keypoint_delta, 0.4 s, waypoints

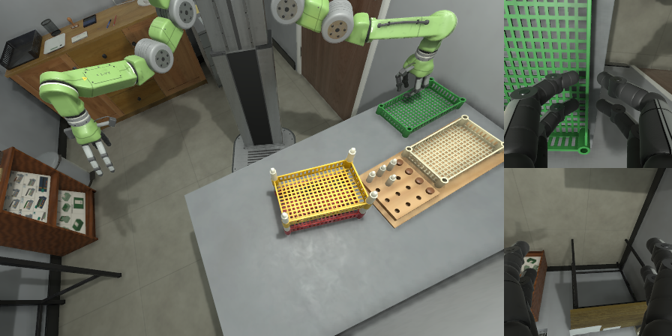R -632 574 429, -17 96 -24, 49 -13 -86, 126, tips 18 -74 147, 18 74 147, -18 74 147, -18 -74 147. L 493 752 731, 0 100 1, -44 -1 90, 19, tips 18 17 147, 18 -18 147, -18 -18 147, -18 18 147. Base. Camera 807, -16 86 49, 98 18 0

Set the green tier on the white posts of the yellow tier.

R500500500i500500500m500500500 L500526500509500485494500514t500492500i500509500m500509500r500492500 B500500500
